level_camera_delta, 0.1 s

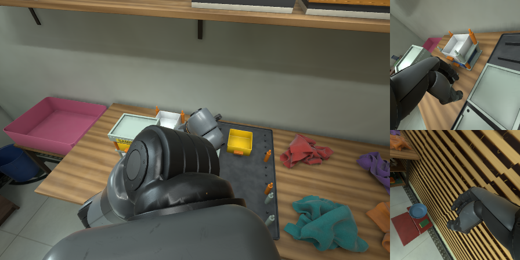R 420 414 -579, -1 100 2, 97 0 23, 28, tips 17 24 124, 25 69 125, 6 68 125, -13 41 67. L -35 595 506, 4 100 -3, 74 -6 -67, 29, tips 17 -24 123, 26 -69 125, 6 -69 124, -13 -41 66. Base. Head 80 45. Camera 749, 0 71 70, 100 0 0

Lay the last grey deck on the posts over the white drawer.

R500500500500500500499t500500499i500500500r500500499 L495517456498482500501t500500500i500500500m500500500r500500500 B500500500
